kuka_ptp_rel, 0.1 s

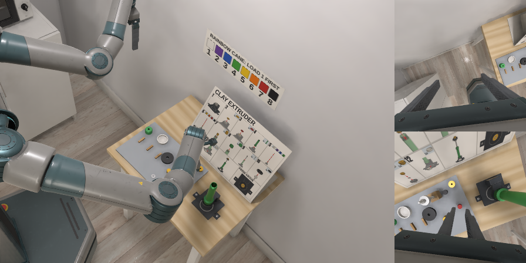R joints 70 40 -93 82 -103 72 -116, 650 -287 84, -1 0 -100, -32 -95 0, 30. L joints 66 -24 51 87 -64 -116 -50, 676 308 310, 0 0 -100, 0 -100 0, 128. Torso joints 806. Base. Camera 146 -857 1434, 39 44 -81, 85 -51 13

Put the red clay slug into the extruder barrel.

R: PTP_REL {A1 -0.46, A2 -0.23, A3 -0.07, A4 -0.61, A5 -0.18, A6 -0.49, A7 -0.27}
